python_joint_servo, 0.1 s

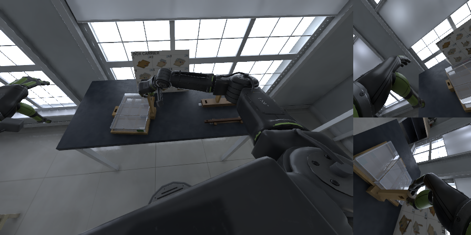R joints 75 27 -85 83 57 -41 -15, 626 -43 190, 49 -14 -86, 34 94 4, 8, tips 16 33 124, 24 57 125, 8 56 126, -10 43 56, -22 42 51. L joints 55 84 -52 124 39 -34 53, 521 310 357, 56 -12 -82, -80 17 -57, 96, tips 15 20 118, 21 -114 120, 4 -114 121, -13 -115 117, -28 -112 97. Torso joints 461. Base. Camera 93 -23 660, 56 -20 -81, -34 -94 0
right.servo_j([1.310, 0.480, -1.483, 1.441, 0.994, -0.714, -0.270])
right.gripper.move(0.008)
right.move_thumb(0.016, 0.033, 0.124)
right.move_index(0.024, 0.057, 0.125)
right.move_middle(0.008, 0.056, 0.126)
right.move_ring(-0.010, 0.043, 0.056)
right.move_little(-0.022, 0.042, 0.051)
left.servo_j([0.952, 1.460, -0.915, 2.159, 0.680, -0.595, 0.921])
left.gripper.move(0.096)
left.move_thumb(0.015, 0.020, 0.118)
left.move_index(0.021, -0.114, 0.120)
left.move_middle(0.004, -0.114, 0.121)
left.move_ring(-0.013, -0.115, 0.117)
left.move_little(-0.028, -0.112, 0.097)
torso.move(0.461)
base.move(0.000, 0.000, 0.000)

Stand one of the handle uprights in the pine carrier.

right.servo_j([1.285, 0.473, -1.488, 1.424, 0.972, -0.692, -0.268])
right.gripper.move(0.000)
right.move_thumb(0.021, 0.071, 0.105)
right.move_index(0.019, 0.037, 0.116)
right.move_middle(0.005, 0.036, 0.115)
right.move_ring(-0.011, 0.042, 0.056)
right.move_little(-0.021, 0.041, 0.052)
left.move_thumb(0.015, 0.020, 0.119)
left.move_index(0.021, -0.114, 0.119)
left.move_little(-0.028, -0.113, 0.096)
